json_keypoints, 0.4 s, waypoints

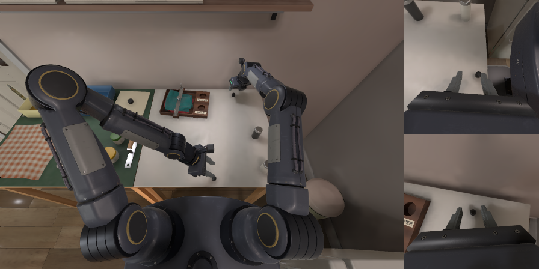R 788 -191 63, 48 13 -87, 26 -96 0, 44. L 294 -39 64, -4 -57 -82, -100 7 -1, 44. Base. Head 0 57. Camera 44 0 715, 54 0 -84, 0 -100 0
{"right": {"points": [730.4, -206.5, 167.4, 779.6, -160.0, 63.4, 796.4, -221.7, 63.4]}, "left": {"points": [298.2, 29.2, 162.3, 262.0, -36.9, 63.6, 325.7, -41.4, 63.9]}, "base": [0.0, 0.0, 0.000], "head": [-0.001, 0.995]}

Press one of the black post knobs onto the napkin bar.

{"right": {"points": [730.3, -206.9, 167.6, 779.5, -160.4, 63.5, 796.3, -222.1, 63.5]}, "left": {"points": [277.7, 21.5, 161.3, 240.6, -44.7, 62.9, 304.3, -49.9, 63.2]}, "base": [-0.1, 0.1, 0.000], "head": [0.001, 0.993]}
